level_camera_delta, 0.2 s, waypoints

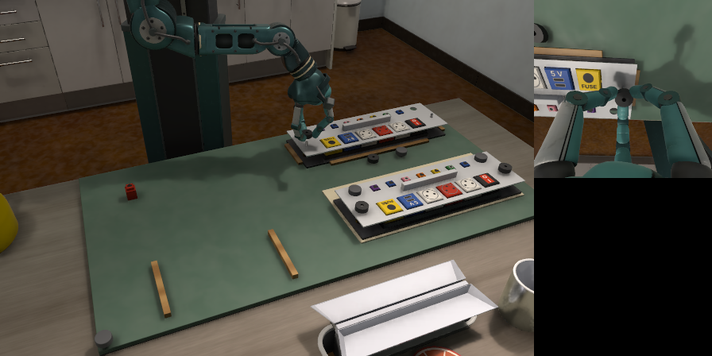R 95 622 998, 1 100 -2, -99 1 11, 21, tips 0 -18 151, 17 10 152, -16 9 151. Base. Camera 1457, 0 61 79, 100 1 0

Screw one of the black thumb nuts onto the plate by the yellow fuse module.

R501503500500500500486t500514493i481489489m516491491 B500500500
